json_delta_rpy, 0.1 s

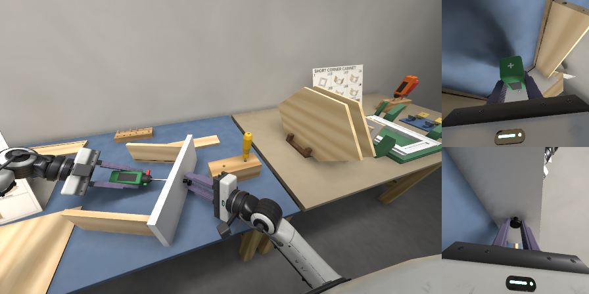R 474 -20 71, 77 61 -20, 32 -10 94, 29. L 547 154 59, 4 -81 -59, 80 -33 50, 42. Base. Camera 152 -26 469, 73 -23 -64, -30 -95 0

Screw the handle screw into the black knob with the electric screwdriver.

{"right": {"position": {"x": 0.4, "y": 2.0, "z": -0.2}, "rotation": {"roll": 0.6, "pitch": 0.3, "yaw": 0.2}, "grip": 0.00}, "left": {"position": {"x": -1.0, "y": -1.8, "z": 0.0}, "rotation": {"roll": -0.2, "pitch": 0.1, "yaw": -0.2}, "grip": 0.25}}
